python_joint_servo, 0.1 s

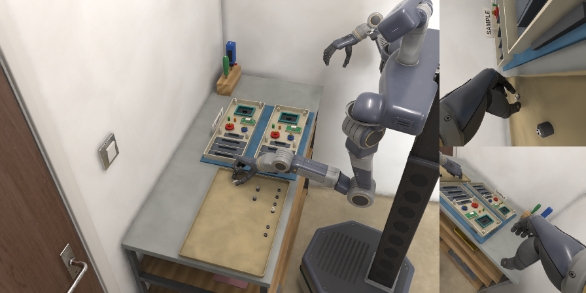R joints 89 47 -36 105 89 -108 -31, 353 -387 232, 11 22 -97, 84 50 21, 66, tips 14 6 125, 21 87 126, 4 87 125, -12 88 122, -28 89 109. L joints 53 -6 -43 106 3 -45 -65, 503 280 20, 44 56 -71, -80 59 -3, 11, tips 15 -29 124, 15 -65 126, 6 -43 74, -10 -40 66, -22 -39 60. Torso joints 589. Base. Camera -84 1281 1228, 41 -63 -66, -86 -51 -5
right.servo_j([1.552, 0.820, -0.632, 1.832, 1.549, -1.877, -0.535])
right.gripper.move(0.066)
right.move_thumb(0.014, 0.006, 0.125)
right.move_index(0.021, 0.087, 0.126)
right.move_middle(0.004, 0.087, 0.125)
right.move_ring(-0.012, 0.088, 0.122)
right.move_little(-0.028, 0.089, 0.109)
left.servo_j([0.930, -0.099, -0.743, 1.853, 0.051, -0.790, -1.140])
left.gripper.move(0.011)
left.move_thumb(0.015, -0.029, 0.124)
left.move_index(0.015, -0.065, 0.126)
left.move_middle(0.006, -0.043, 0.074)
left.move_ring(-0.010, -0.040, 0.066)
left.move_little(-0.022, -0.039, 0.060)
torso.move(0.589)
base.move(0.000, 0.000, 0.000)

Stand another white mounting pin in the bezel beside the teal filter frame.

right.move_thumb(0.015, 0.006, 0.125)
right.move_ring(-0.012, 0.089, 0.122)
right.move_little(-0.027, 0.090, 0.109)
left.servo_j([0.930, -0.107, -0.737, 1.844, 0.054, -0.775, -1.151])
left.move_thumb(0.015, -0.028, 0.124)
left.move_index(0.015, -0.066, 0.126)
left.move_little(-0.021, -0.039, 0.059)
